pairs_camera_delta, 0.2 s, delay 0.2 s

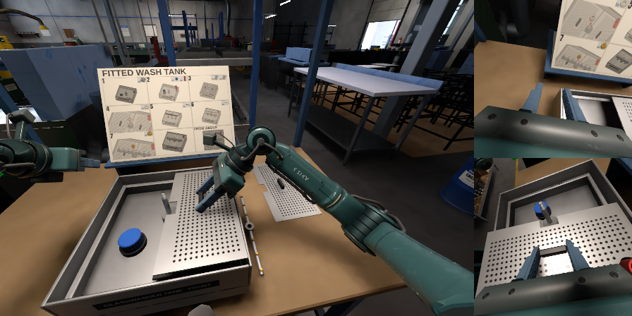R -89 102 439, -68 69 25, -17 -49 86, 50. L -399 17 460, -7 11 99, 100 -3 8, 40. Base. Head -10 34. Camera 493, 0 -83 -56

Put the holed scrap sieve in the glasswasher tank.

R: position x=+1 y=+19 z=+13 rotation rx=+1.1 ry=+0.0 rz=+0.0 grip=-12 | L: position x=+0 y=+0 z=+0 | base forward=+0 left=+0 turn_left=+0.0
